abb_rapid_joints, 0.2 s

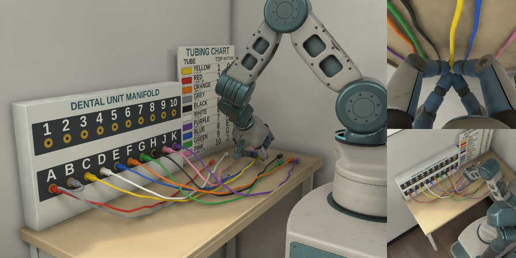R joints 68 -81 33 122 50 24 33, 452 -323 867, 4 -70 -71, 73 -47 50, 6, tips 0 -15 156, 15 0 157, 0 10 153, -7 0 152. Torso joints 561. Camera -70 745 1212, 58 -79 -23, -81 -59 -1
MoveAbsJ [68.0,-80.8,33.0,122.1,49.6,24.2,33.2], vmax, fine, tool0;
g_MoveTo 6.3;
Set_thumb [0.0,-15.2,155.6];
Set_index [15.4,0.0,156.6];
Set_middle [0.0,10.1,152.8];
Set_ring [-6.9,0.0,152.4];
Set_torso [561.1];

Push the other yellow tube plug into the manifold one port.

MoveAbsJ [65.6,-83.4,25.8,124.3,52.6,29.4,31.1], vmax, fine, tool0;
g_MoveTo 0.0;
Set_thumb [0.0,5.8,143.1];
Set_index [-17.9,0.0,132.8];
Set_middle [0.0,-13.5,135.2];
Set_ring [16.3,0.0,134.8];
